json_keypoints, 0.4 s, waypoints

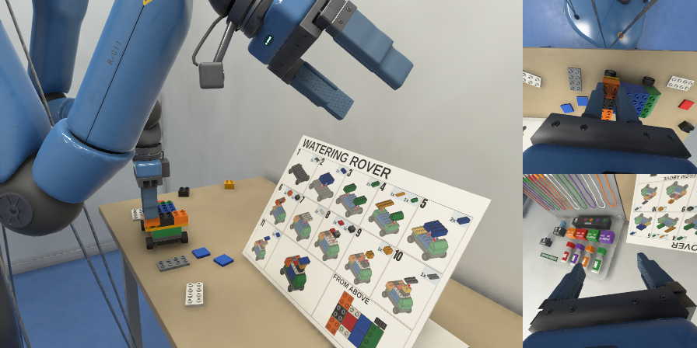R 551 -249 410, 81 -6 -58, -25 86 -44, 94. L 217 136 96, 1 0 -100, -36 93 0, 25. Base. Camera 432 -645 449, 4 95 -32, 100 -3 3
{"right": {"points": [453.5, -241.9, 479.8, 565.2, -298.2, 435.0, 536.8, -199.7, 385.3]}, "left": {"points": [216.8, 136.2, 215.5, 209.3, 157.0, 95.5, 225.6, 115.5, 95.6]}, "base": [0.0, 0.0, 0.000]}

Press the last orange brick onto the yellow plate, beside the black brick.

{"right": {"points": [453.5, -241.8, 480.1, 565.2, -298.1, 435.3, 536.8, -199.5, 385.6]}, "left": {"points": [217.0, 137.7, 213.0, 213.3, 146.5, 92.9, 220.7, 127.5, 93.0]}, "base": [-0.1, 0.0, 0.000]}
